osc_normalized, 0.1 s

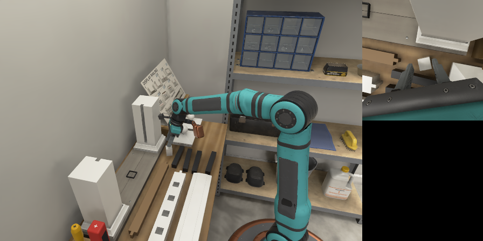R 698 239 830, 12 32 -94, 93 -37 -1, 44. Base. Camera -238 686 1637, 73 -41 -54, -50 -87 -1

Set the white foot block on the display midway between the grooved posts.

[0.000, 0.000, 0.000, 0.000, 0.000, 0.000, 0.21, 0.000, 0.000, 0.000]
